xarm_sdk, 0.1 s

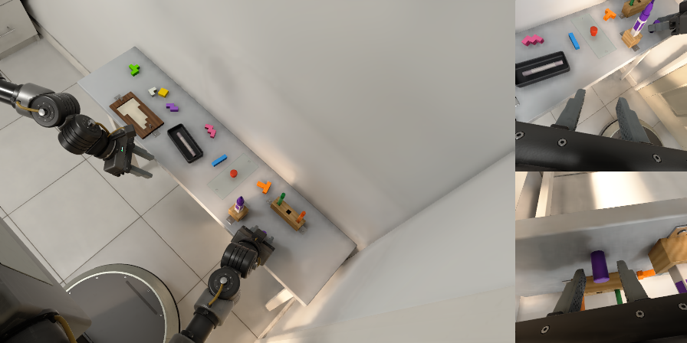R 556 -235 33, 65 8 -75, -12 99 0, 46. L 440 116 157, 44 -46 -77, -72 -69 0, 46. Base. Camera 228 -340 1129, 39 21 -90, 67 -73 12
right.set_servo_cartesian([556.1, -234.7, 33.1, 180.0, 41.2, -173.1])
right.set_gripper_position(355)
left.set_servo_cartesian([440.5, 116.2, 157.2, 179.9, -40.0, -46.1])
left.set_gripper_position(352)
base.move(0.0, 0.0, 0.0)

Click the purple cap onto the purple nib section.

right.set_servo_cartesian([558.2, -234.9, 32.0, 180.0, 41.2, -173.1])
right.set_gripper_position(46)
